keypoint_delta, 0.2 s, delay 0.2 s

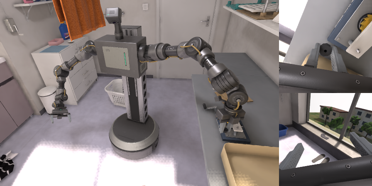R -644 807 879, 48 7 -87, -78 -41 -46, 110. L 381 610 547, 0 100 -1, 99 1 13, 26. Base. Camera 1514, -4 56 83, 100 7 0

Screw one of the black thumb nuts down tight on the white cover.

R500500500 L560483517467500510533500491 B500500500
